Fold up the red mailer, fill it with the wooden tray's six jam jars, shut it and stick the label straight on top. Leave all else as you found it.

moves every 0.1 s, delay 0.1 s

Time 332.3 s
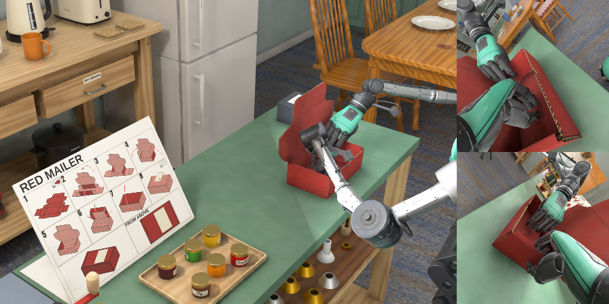C530 R585733665473596507441489420009t514536622i521560624m504560623r487560622l473562609e691698684 L569738633489599510444503417008t515465625i521442626m504442625r487442622l473439609e586707533

R499514499500500500500 Li501496501
R499514499
R499515499500500499500t504522491i499490496m500498499r501497499
R499515499500500500500
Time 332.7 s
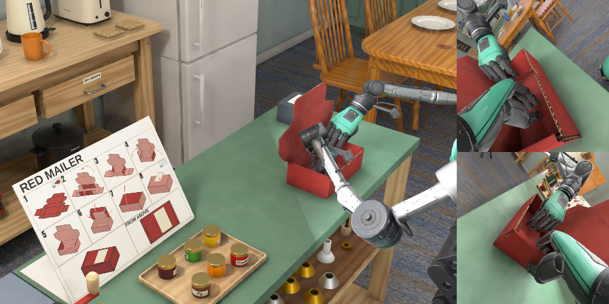C530 R585734665471596508441489420006t514537621i521557623m504559622r488559621l473562609e692699684 L569738633489599510444503417008t515465625i521442626m504442625r487442622l473439609e586707533

R498516498 Li500497502
R498515498501499500500 Lt501499500
R498514498501499500500
R498513498501500500500t505520492 Li501495501
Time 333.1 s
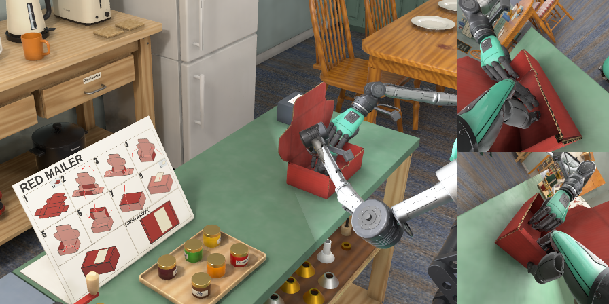C530 R585734665469595509442489420006t513538621i520558623m504559622r488559621l473562609e694699684 L569738633489599511444503417007t515465625i521444626m504442625r487442622l473439609e587707534

R498513498501500500500 Lt501498500
hold
R498512498
Li501496501
Lt501499499
Rt505518493i500492497m501499500
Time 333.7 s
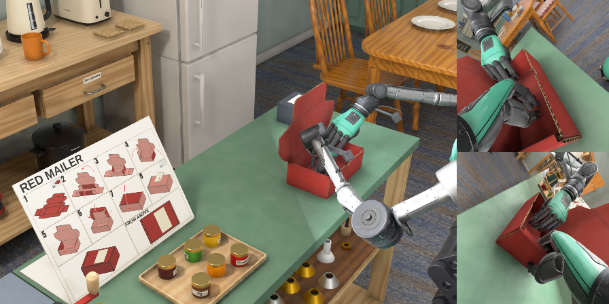C530 R585734665468594510442489420006t513538621i520558623m504559622r488559621l473562609e694699684 L569738633489599510444503417007t515464625i521442626m504442625r487442622l473439609e586707533

R498515498501500501500t504516494i500494498
R499517497503500504500t504514495i500495498m500500501r500498499 Li501496501
R499517497503499505500t504512496i500495499 Lt499500500
R499515498503499505500t504511497i500495499
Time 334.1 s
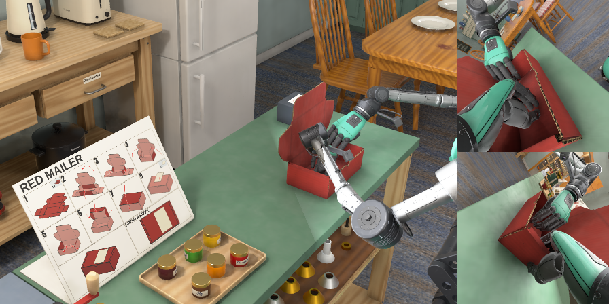C530 R585737665461591514443488419007t513537621i520559623m504560624r488560621l473562609e697700683 L569738633490599511444503417005t516463624i521443625m504442625r487442622l473439609e587707533

R499515498504500505500i500496499r500499500
R499514498504500505500t504511497
R499516499504499505500 Lt499501500
R499518500504499505500t504511497m500501500r500498499 Lt499501501
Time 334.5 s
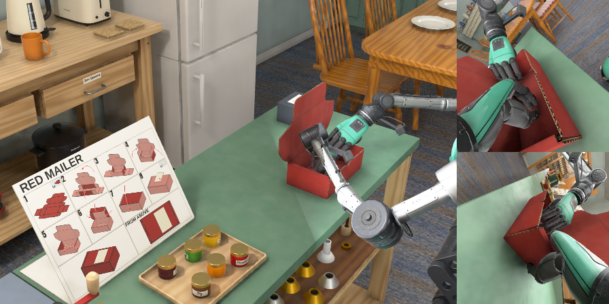C530 R585738665452586519444487418008t512535622i520558623m504560624r488559621l473562609e701702683 L569738633490599511444503417005t515463624i521442625m504442625r487442622l473439609e587707533

R499519501504500504500i500497500 L499512499
R499520501504500504500 L499513499t500501501
R499521501505500504500
R499522502505499504500 Lt500503500
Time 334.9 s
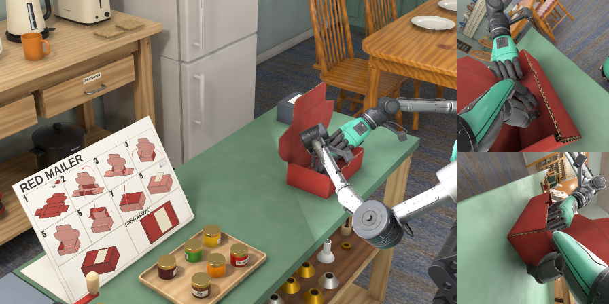C530 R585738665446581523444487418009t513534622i520556623m504561624r487558621l473562609e704702682 L569738633489599511445503417005t515462624i521442625m504442625r487442622l473439609e587707533

hold
hold
Lt500503501
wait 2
Lt501503501
hold
R500521502
hold
Lt501504501i501497502
hold
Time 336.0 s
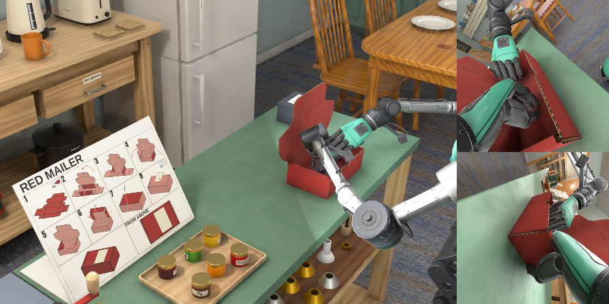C530 R585738665446580525444488418009t514535622i520556623m504561624r488558620l473562609e705702682 L569738633489599511444503417006t515463624i521443625m504442625r487442622l473439609e587707534

R499522501
Lt501503501
Li501495501
Lt501502501
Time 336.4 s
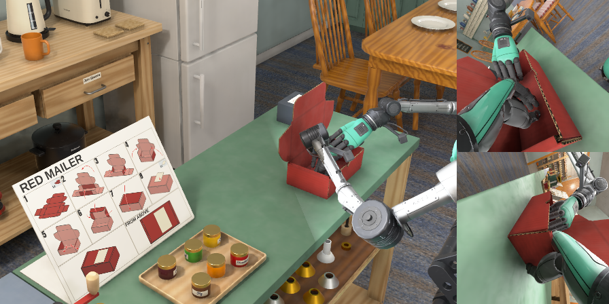C530 R585738665446580525444488418009t514534622i520556623m504561624r488558620l473562609e705702682 L569738633489599511444503417006t515464624i521443625m504442625r487442622l473439609e587707534

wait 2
R498509502502500502500t503515494i500497499m500499499
R499515502505499504500t504522491i500493498m500497499r500499500
R499514501506498507500t504523490i500492497
R500512500506499507500t503525490i500491497m500495499r500498500l500497500
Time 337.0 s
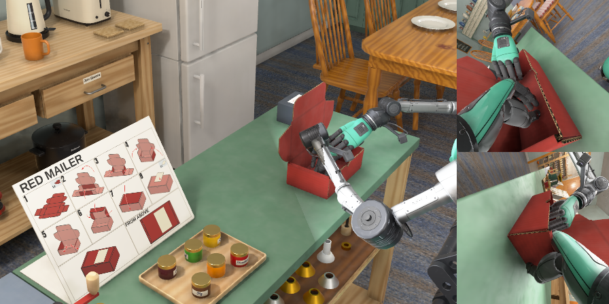C530 R585738665444578527444489418006t515536622i520555623m504559623r487558621l473562609e706702682 L569738633489599511444503417006t515463624i521442625m504442625r487442622l473439609e587707533

R499510499506498507500i500490496m500495499l500496500 L498513499i500496501
R500508499506498507500t502525489
R499508499505498507500t502525489r501497499
L498512499
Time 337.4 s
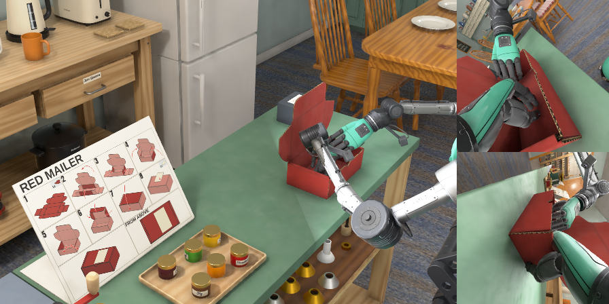C530 R585738666443576531443491418004t517537622i521555623m504557623r487558621l473559609e707703682 L569738633490599510444503417006t515463624i521442625m504442625r487442622l473439609e586707533

hold
Lt500504501
hold
R500509499
Li500497501
hold
Lt500505501
R500512499
R500515499t500525488
R500517499t501525489
R500519499
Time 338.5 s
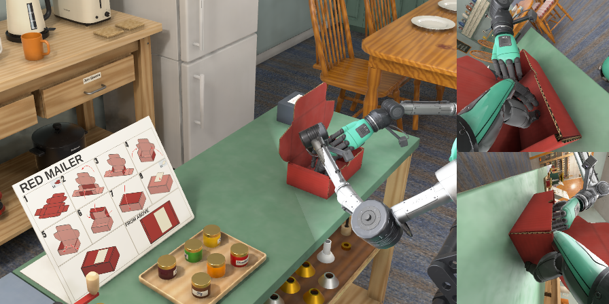C530 R585737665442575531444490418004t518536623i521555623m504557623r488558621l473559609e707703682 L569738633490599510444503417006t515463624i521442625m504442625r487442622l473439609e587707534

R500520499 Li500497501
Lt501505501
R500520499
hold
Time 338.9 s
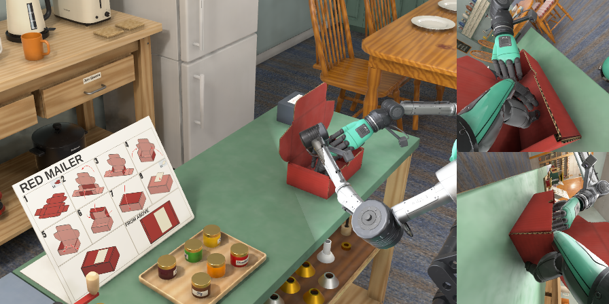C530 R585738665442575531443490418004t517536623i521555623m504557623r488558621l473559609e706703682 L569738633490599511444503417006t515464624i521442625m504442625r487442622l473439609e587707534

R500521499
Li501497501
hold
hold
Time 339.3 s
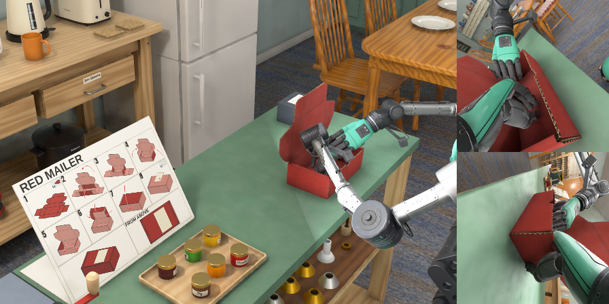C530 R585738665442575531443490418004t517536623i521555623m504557623r488558621l473559609e706703682 L569738633490599511444503417006t515464624i521443625m504442625r487442622l473439609e587707534

hold
hold
R500518499t501513495i500495498m500498499r500499500 Lt501504501i501498502
R500516499t501500500i500499500m500499500r500499500l500499500
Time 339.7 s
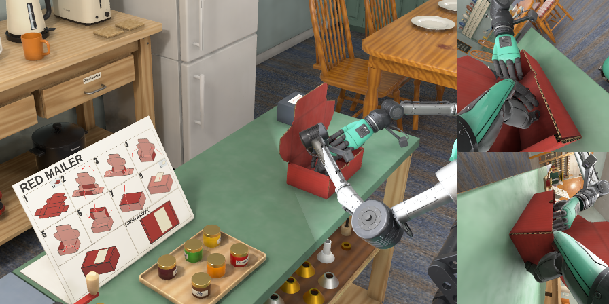C530 R585738665442575531443490418005t517536623i521555623m504557623r488558621l473559609e706703682 L569738633490599511444503417006t515464624i521443625m504442625r487442622l473439609e587707534

R500514500t500499500i500501500m500501500r500501500l500501500
R500512500t500499500i500502500m500502500r500502500l500502500 L498512499i501496501
R500511500t500499500i500503500m500503500r500503500l500504500 Lt500501501
R500507500503499503500t500499499i500503500m500504500r500504500l500504500 Li500495501
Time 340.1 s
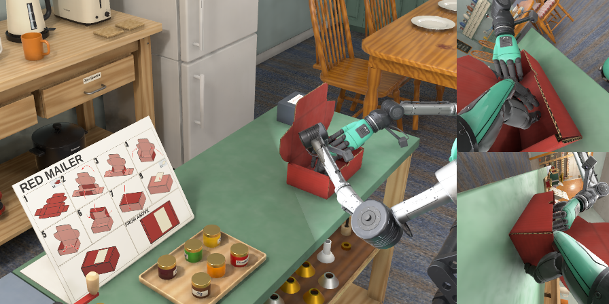C530 R584737665441574531444490417010t518533623i521557623m504559623r488560621l473561609e707703682 L569738633490599511444503417008t516466625i522443626m504442625r487442622l473439609e587707534

R501498500499499498500t499492500i500509501m500509501r500509500l500511500 L498507499
R501486499496500493500t498490501i500510502m500509502r500509500l500509500 L499501499t500501500i500496500
R501475500494501490500t498493502i500508502r500507500l500507500 L499489499499499499500i500497500
R502471499493501487500i500505501m500503501 L500475498498499499500t499500500
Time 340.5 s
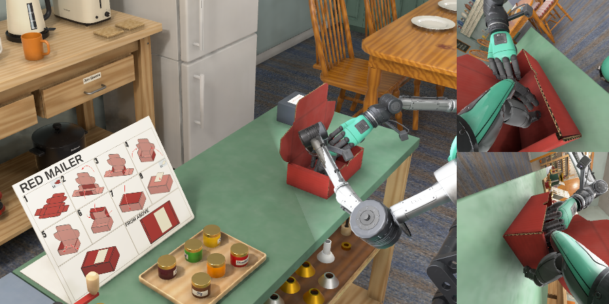C530 R585732665450582527443491418029t516524624i521567625m504568625r488569621l473571609e704700684 L569736633491599509445502417010t516466625i521440626m504442625r487442622l473439609e586707533

R504469498492501486500m500502500 L501465497497498497500t500498499i500502499
R506468498492501486500 L502462496496497496500i500503499
R508469500492502487500 L501465494495495495500
R511472502492504487500 L499470490495492495500
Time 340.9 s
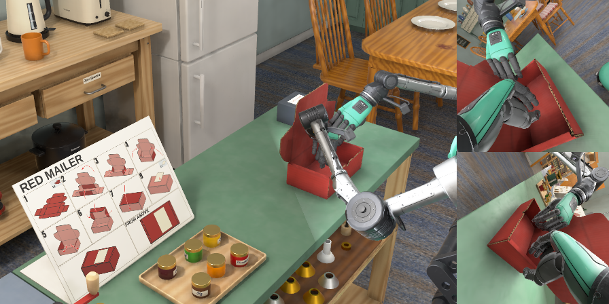C530 R589719664468593517440494420031t515524625i521570625m504570625r488570621l473572609e696695686 L570721630496600504449501414007t516464624i521442625m504442625r487442622l473439609e582701536

R516476504492508489500 L494478485497489496500
R521480506493512490500 L491484480498486497500
R525483508493514492500 L488490476499484498500
R527486510493516493500 L486493474499483499500
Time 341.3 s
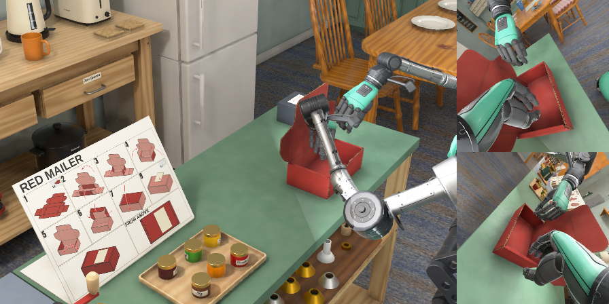C530 R598710666484598511427496431031t515524625i521570625m504570625r488570621l473572609e699690689 L566713622500600500467500406006t516464624i521442625m504442625r487442622l473439609e581700529

R528488510493516493500 L485495474499482500500
R528488511493516492500 L485495474500482500500
R529487512494516493500 L485495474500482500500
R531488514495516494500 L485495473499482500500
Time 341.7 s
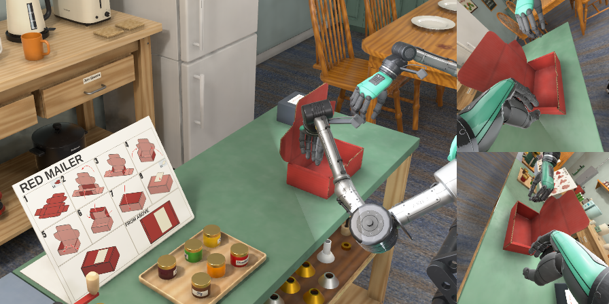C530 R610705671496600504413498451031t515524625i521570625m504570625r488570621l473572609e710684691 L560711611500600500493500400006t516464624i521442625m504442625r487442622l473439609e582700517

R535489518496516496500 L486496474499482500500
R539489522497516497500 L486496476500482500500
R541489525499516499500 L487497478500482500500
R541489526500515499500e554421480 L487498479499482500500
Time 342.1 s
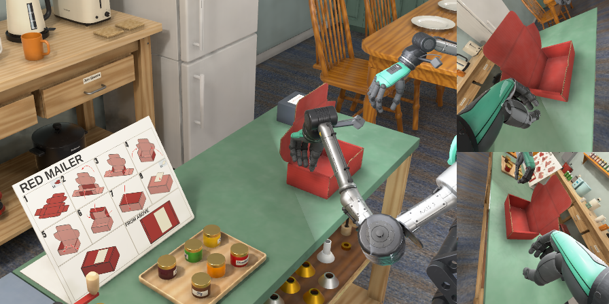C530 R626700680500600500404500473031t515524625i521570625m504570625r488570621l473572609e731667689 L554709600500600500520500402006t516464624i521442625m504442625r487442622l473439609e584698506

R542489527500515499500e546420469 L487500481499482500500
R542488528500516500500e537437463 L487500482500482500500
R539490525500514500500 L487501483500482500500
R533492522500512500500 L487500483499481501500
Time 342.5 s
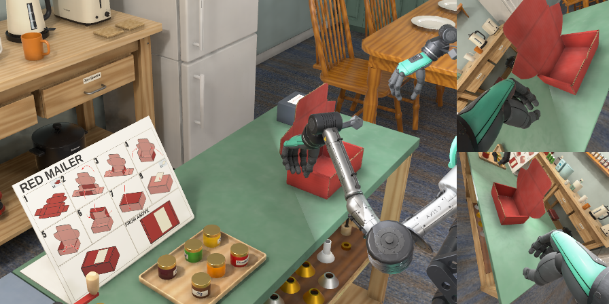C530 R643695691500600500400500495031t515524625i521570625m504570625r488570621l473572609e748639675 L549709592500600501546500411006t516464624i521442625m504442625r487442622l473439609e586697499

R524495516500509499500 L488501483499481500500
R515497510500505499500 L487500483500482500500
R506499504500502499500 L486500483500482500500
L487501483499482500500
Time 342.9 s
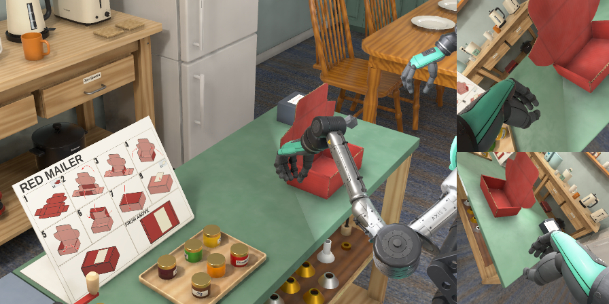C530 R650694696500600500400500504031t515524625i521570625m504570625r488570621l473572609e752635669 L543709585500600501568500427006t516464624i521442625m504442625r487442622l473439609e588695494

R500500500 L487501483499482500500
L487501483499481501500
L487500483500481501500
L487499482500482500500
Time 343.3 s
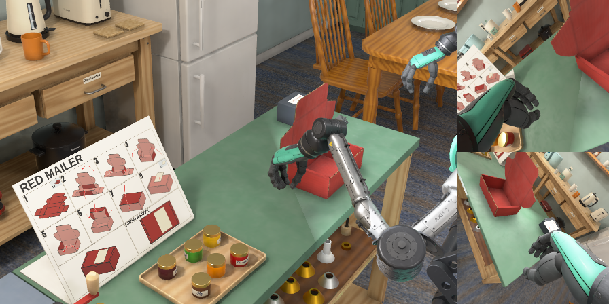C530 R650694696500600500400500504031t515524625i521570625m504570625r488570621l473572609e752635670 L538709577500600500586500448006t516464624i521442625m504442625r487442622l473439609e589694492

L487500482499482500500
L488500483499482500500
L488500483500482500500
L487500483500482500500
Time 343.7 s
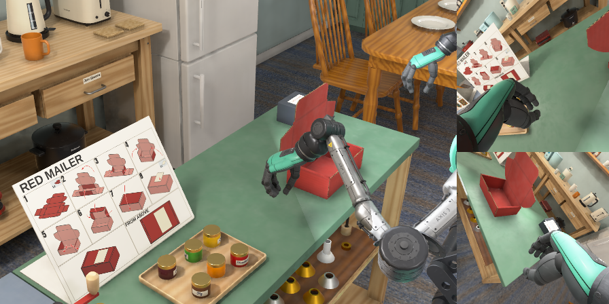C530 R650694696500600500400500504031t515524625i521570625m504570625r488570621l473572609e752635670 L533709570500600500596500473006t516464624i521442625m504442625r487442622l473439609e590694491

L487500483499481500500
L487500483499481500500
L487500483499482501500
L488500484499483501500
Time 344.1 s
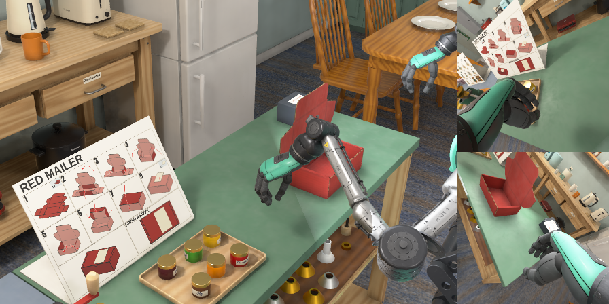C530 R650694696500600500400500504031t515524625i521570625m504570625r488570621l473572609e752635670 L527709562500600500600500500006t516464624i521442625m504442625r487442622l473439609e589694492

L493500490500489500500
hold
hold
hold
hold
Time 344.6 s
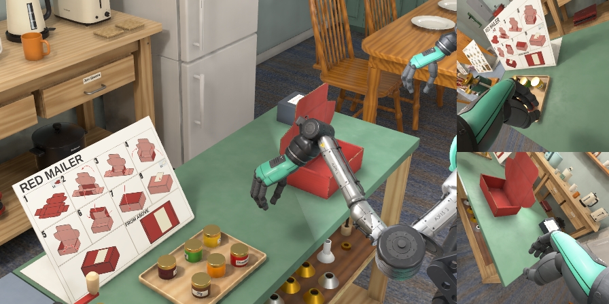C530 R650694696500600500400500504031t515524625i521570625m504570625r488570621l473572609e752635670 L525709560500600500599500510006t516464624i521442625m504442625r487442622l473439609e589694493

hold
R501499500 L500499499
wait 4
Lt499505502i499493502m500503498r500501500
Lt499520503i498477503m501513485r501510492l501505498
